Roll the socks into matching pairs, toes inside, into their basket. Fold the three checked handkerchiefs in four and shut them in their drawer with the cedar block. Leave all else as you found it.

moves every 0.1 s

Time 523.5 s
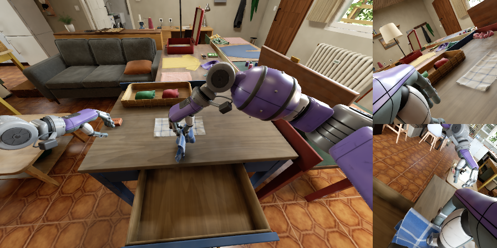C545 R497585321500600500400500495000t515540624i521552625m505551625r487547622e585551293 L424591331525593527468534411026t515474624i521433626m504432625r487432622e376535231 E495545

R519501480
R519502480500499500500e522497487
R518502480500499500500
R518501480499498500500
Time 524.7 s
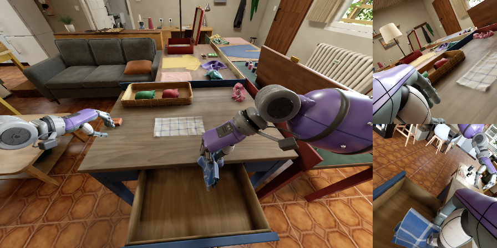C545 R522589297500600500400500491000t515540624i521552625m505551625r487547622e611549271 L424591331525593527468534411026t515474624i521433626m504432625r487432622e376535231 E495545

R520505487
R520505486
R519506486
R519507487
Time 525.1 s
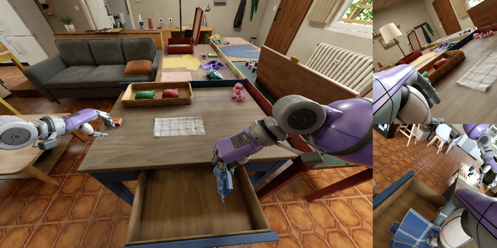C545 R530591292500600500400500491000t515540624i521552625m505551625r487547622e618546261 L424591331525593527468534411026t515474624i521433626m504432625r487432622e376535231 E495545

R518511492
R516516498
R514519501
R514519501
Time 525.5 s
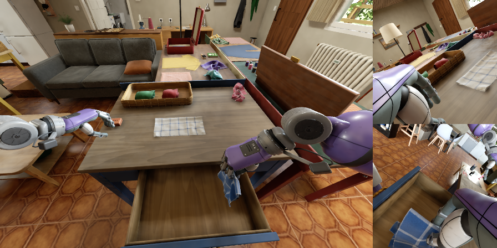C545 R538598290500600500400500491000t515540624i521552625m505551625r487547622e621544254 L424591331525593527468534411026t515474624i521433626m504432625r487432622e376535231 E495545

R515519501
R514518500
R514518500
R514518501
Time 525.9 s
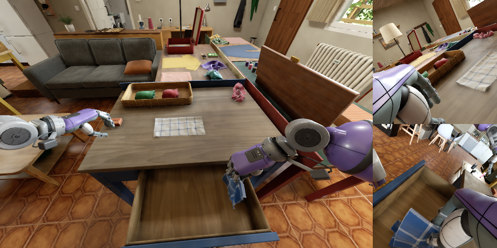C545 R544606290500600500400500491000t515540624i521552625m505551625r487547622e623543250 L424591331525593527468534411026t515474624i521433626m504432625r487432622e376535231 E495545

R513519501
R511519501
R510519501
R511520501
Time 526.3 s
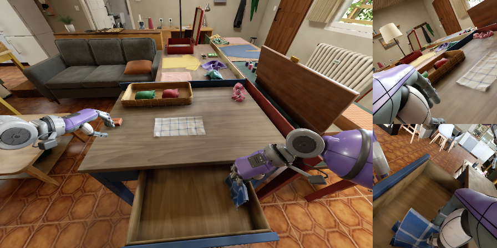C545 R549615291500600500400500491000t515540624i521552625m505551625r487547622e623544248 L424591331525593527468534411026t515474624i521433626m504432625r487432622e376535231 E495545

R510519501
R510519500
R510519500
R509517501
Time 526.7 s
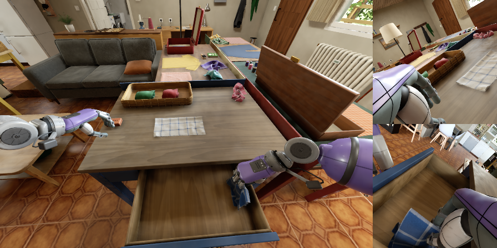C545 R553623291500600500400500491000t515540624i521552625m505551625r487547622e623545248 L424591331525593527468534411026t515474624i521433626m504432625r487432622e376535231 E495545

R506511501
hold
hold
hold
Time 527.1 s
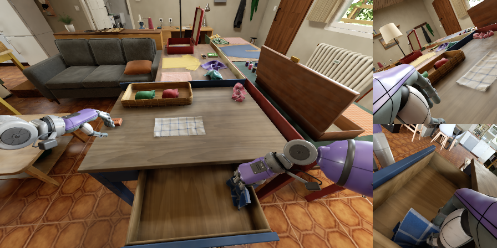C545 R554625291500600500400500491000t515540624i521552625m505551625r487547622e623546248 L424591331525593527468534411026t515474624i521433626m504432625r487432622e376535231 E495545

hold
hold
hold
hold
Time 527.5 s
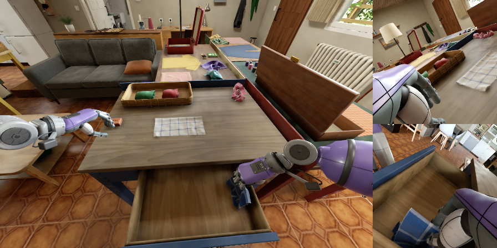C545 R554625291500600500400500491000t515540624i521552625m505551625r487547622e623546248 L424591331525593527468534411026t515474624i521433626m504432625r487432622e376535231 E495545

R497503500500500499500
R495506500500500498500
R494507499500500497500e497503507
R493507499
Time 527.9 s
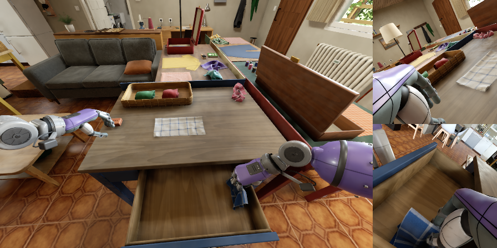C545 R552627291503600500400503491000t515540624i521552625m505551625r487547622e622547249 L423591331525593527468534411026t515474624i521433626m504432625r487432622e376535231 E495545

R493507500501500498500
R492507499501500497500
R492506499500500497500
R492506499500500497500
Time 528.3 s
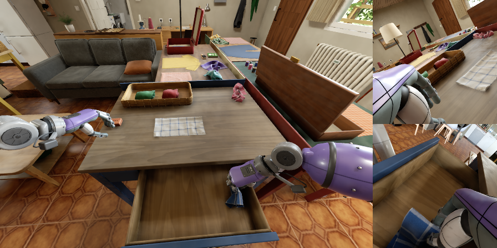C545 R549630291507600501401507491000t515540624i521553625m505551625r487547622e621550252 L424591331525593527468534411026t515474624i521433626m504432625r487432622e376535231 E495545

R492507499500500497500
R492507499501500497500
R491507500501500497500
R492507499500500496500
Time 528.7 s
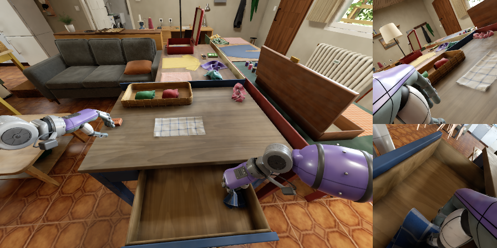C545 R546633290511599501401511491000t515540624i521553625m505551625r487547622e619554255 L424591331525593527468534411026t515474624i521433626m504432625r487432622e376535231 E495545

R492507499500500496500
R491507499500500497500
R491507499501500497500
R491507499501500496500
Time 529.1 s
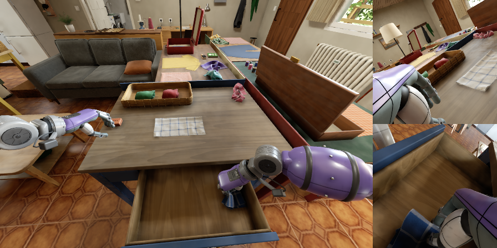C545 R542637290517599502402517492000t515540624i521553625m505551625r487547622e616558258 L423591331525593527468534411026t515474624i521433626m504432625r487432622e376535231 E495545

R491507499500500496500
R491507500500500497500
R491507499500500496500
R490508499500500496500
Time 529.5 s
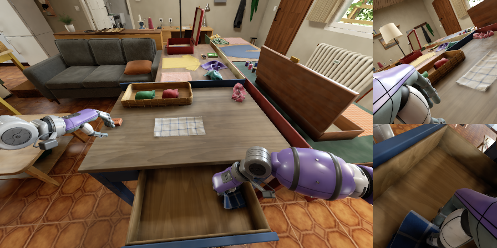C545 R539639290522598502403522491000t515540624i521553625m505551625r487547622e613562261 L423591331525593527468534411026t515474624i521433626m504432625r487432622e376535231 E495545

R489508499501500496500
R490508499501500495500
R490508499500500495500
R489508499500500496500
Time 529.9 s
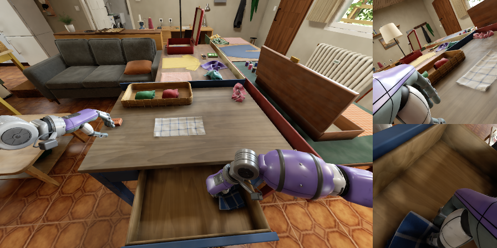C545 R534643289529596502405529492000t515540624i521553625m505551625r487547622e608567265 L423591331525593527468534411026t515474624i521433626m504432625r487432622e376535231 E495545

R488508499501500496500
R489507499501500495500
R493504499
hold
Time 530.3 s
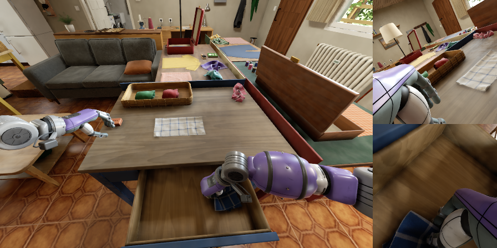C545 R531646289534594503406534492000t515540624i521553625m505551625r487547622e603571268 L423591331525593527468534411026t515474624i521433626m504432625r487432622e376535231 E495545

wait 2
R499499500500500501500t502521491i499488495r500501500
R499498500500500503500t502511495i499496498m499501499r500507501
R499497500500500503500t500494499i500509500m499513500r499517501
R499497500499500503500t500484500i499518500m500517500r500518500
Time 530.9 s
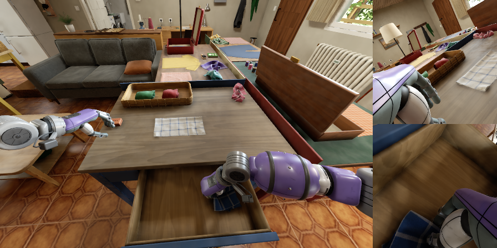C545 R530645289531595503405531492000t515540623i521555625m504554624r487553622e604571267 L424591331525593527468534411026t515474624i521433626m504432625r487432622e376535231 E495545

R499497500499500503500t500480501i500518500m500516501r500519500
R500498500500500503500t500486501i500512500m500511501r501510499
R500499500i500504500m500505500r501506499
Rt500499500
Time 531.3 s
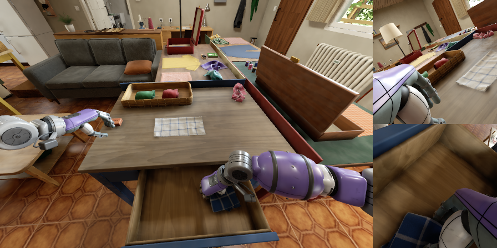C545 R530644289528596503404528492034t515522624i521572625m504571626r488571622e605570266 L424591331525593527468534411026t515474624i521433626m504432625r487432622e376535231 E495545

Ri500499500r500501500
hold
hold
R495499499500500503500
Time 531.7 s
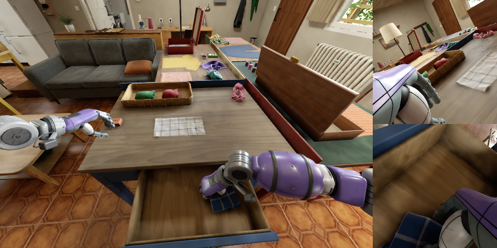C545 R530644289528596503404528492034t515522624i521571625m504571625r488572621e605570266 L424591331525593527468534411026t515474624i521433626m504432625r487432622e376535231 E495545

R490498499499500506500
R488497499499500507500
R488497499500500507500
R487497499500500506500e499500502
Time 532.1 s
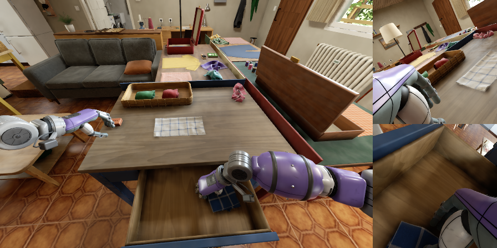C545 R525643288519598502402519491034t515522624i521571625m504571625r488572622e605570266 L424591331525593527468534411026t515474624i521433626m504432625r487432622e376535231 E495545

R487497499499500505500
R487497499499500505500
R488497499500500505500
R488496499500500505500
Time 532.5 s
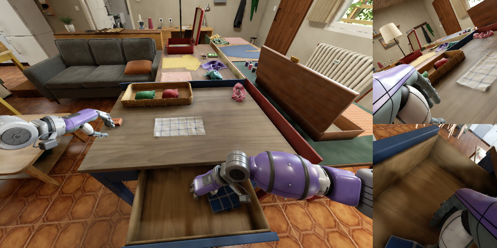C545 R519642288511599501401511491034t515522624i521571625m504571625r488572622e603571267 L424591331525593527468534411026t515474624i521433626m504432625r487432622e376535231 E495545

R488495499500500504500
R489493500499500503500
R491490500499500502500
R493488500500500502500
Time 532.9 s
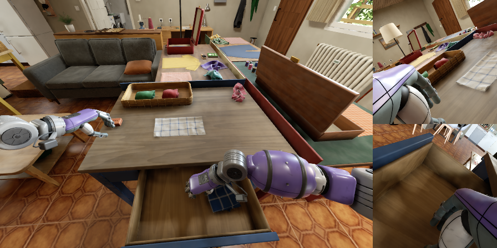C545 R514638288506600500401506491034t515522624i521571625m504571625r488572622e602572268 L424591331525593527468534411026t515474624i521433626m504432625r487432622e376535231 E495545

R493488500500500502500
R493487501500500502500
R493488501
R493488500500500501500
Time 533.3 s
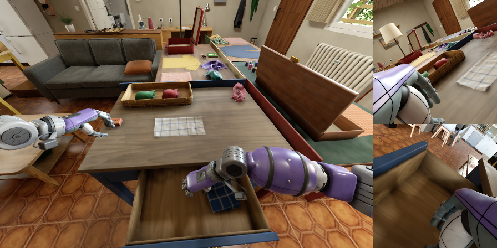C545 R511633288504600500400504491034t515522624i521571625m504571625r488572622e601571269 L423591331525593527468534411026t515474624i521433626m504432625r487432622e376535231 E495545

R492487500500500502500
R492487500
R492488500500500502500
R493488500
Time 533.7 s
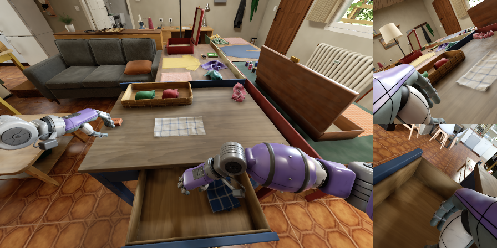C545 R507628288501600500400501491034t515522624i521571625m504571625r488572622e600571271 L423591331525593527468534411026t515474624i521433626m504432625r487432622e376535231 E495545

R494489500499500501500
R496493501
R498497501500500501500
hold
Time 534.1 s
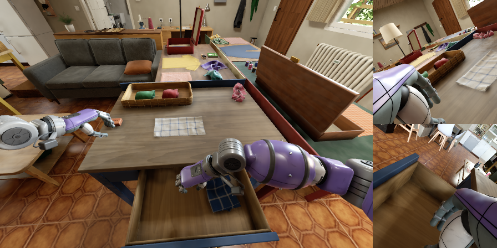C545 R505624288500600500400500491034t515522624i521571625m504571625r488572622e600571272 L424591331525593527468534411026t515474624i521433626m504432625r487432622e376535231 E495545

hold
R497488503t500497500i500503500m500503500r500503500
R495475507t500492500i500509500m500509500r500509500
R493469509t500487500i500514500m500514500r500514500
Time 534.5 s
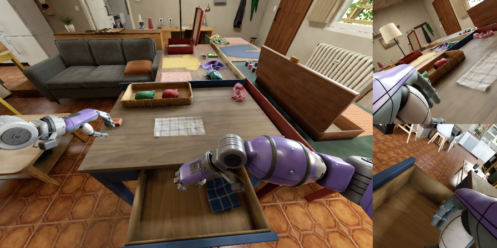C545 R504619289500600500400500491040t515520624i521574626m504574625r488575622e599569274 L424591331525593527468534411026t515474624i521433626m504432625r487432622e376535231 E495545

R493469510t500483500i500517500m500516500r500516500
R494469509r500512500e494487515
R494471511e493486515
R493479519m500502500r500502500
